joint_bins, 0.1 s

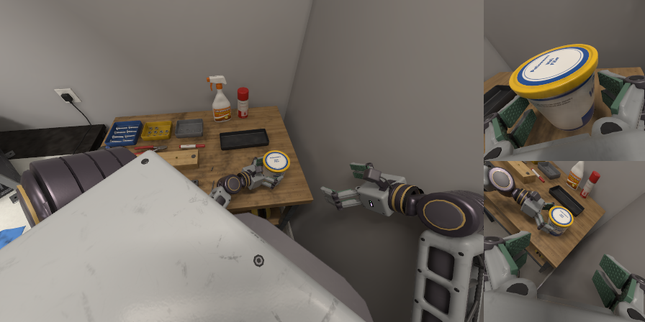R joints 10 18 -21 132 47 -88 147, 464 -17 253, 31 67 -68, 95 -28 15, 112. L joints -29 -6 6 118 50 -31 123, 504 215 55, 90 -28 -34, -30 -95 0, 112. Torso joints 422. Camera 82 46 699, 47 38 -80, 62 -78 0

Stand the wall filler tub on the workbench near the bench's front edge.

128 128 128 128 128 128 128 255 119 130 130 136 133 128 126 255 128
